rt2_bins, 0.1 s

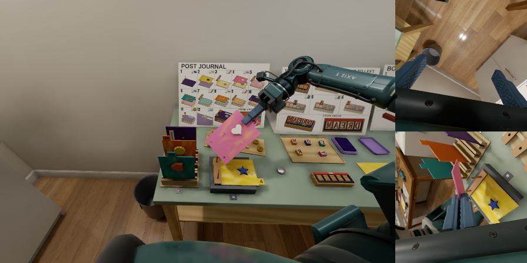R 435 -331 213, 0 75 -67, 39 -62 -69, 2. L 321 329 415, 0 0 -100, 0 100 0, 110. Base. Head -22 42. Camera 107 -31 542, 69 -28 -67, -37 -93 0

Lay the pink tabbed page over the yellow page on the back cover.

0 124 126 123 138 133 119 255 128 128 128 128 128 128 0 128 128 128 128 128
